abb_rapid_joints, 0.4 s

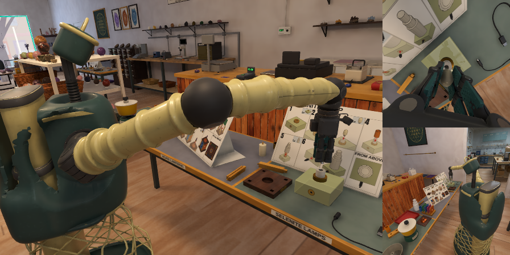R joints 127 41 44 73 -58 -82 -131, 874 -418 151, -1 0 -100, -50 -87 0, 21. Torso joints 463. Base. Camera 235 -1080 593, 23 91 -35, 96 -27 -7
MoveAbsJ [127.2,40.7,44.1,73.3,-57.9,-81.5,-131.4], vmax, fine, tool0;
g_MoveTo 21.5;
Set_torso [463.1];
Set_base [0.0,0.0,0.0];

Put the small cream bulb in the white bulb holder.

MoveAbsJ [126.7,41.0,43.8,73.9,-58.4,-80.2,-132.3], vmax, fine, tool0;
g_MoveTo 0.2;
